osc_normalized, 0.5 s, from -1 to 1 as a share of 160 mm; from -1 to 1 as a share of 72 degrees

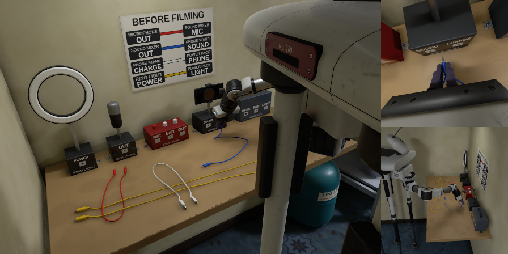R 761 156 54, 46 19 -87, 39 -92 0, 9. Base. Camera -315 352 583, 90 -5 -44, -9 -99 -7

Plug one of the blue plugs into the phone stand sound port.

[0.017, 0.171, -0.025, 0.008, -0.012, 0.000, 1.00, 0.000, 0.000, 0.000]
